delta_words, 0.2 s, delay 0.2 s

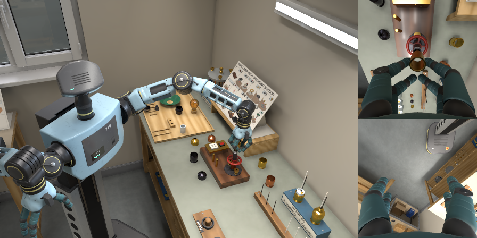R -378 751 533, 0 100 0, 50 0 86, 112, tips 19 -66 131, 19 66 131, -19 66 131, -19 -66 131. L 292 961 1071, 0 100 0, 95 0 32, 23, tips 19 20 131, 19 -19 131, -19 -9 128, -19 9 128. Base. Camera 1175, 0 59 80, 100 0 0

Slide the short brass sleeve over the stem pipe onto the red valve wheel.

R right 0 L left 8 down 3 away 6 tipnear 1 tipright 10 close 15t500493498i500511497m500500500r500499500 B500500500
